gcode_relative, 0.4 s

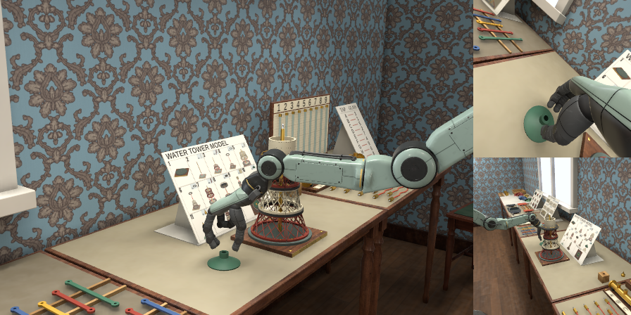R 822 233 820, 0 1 -100, 98 22 0, 42, tips 20 26 149, 30 87 150, 8 87 150, -13 49 80. Base. Camera 57 1257 1348, 57 -79 -22, -81 -58 1

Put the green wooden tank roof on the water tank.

G91 G1 X1.9 Y1.6 Z-19.5 A-0.3 B-0.1 C-0.2 S42.4
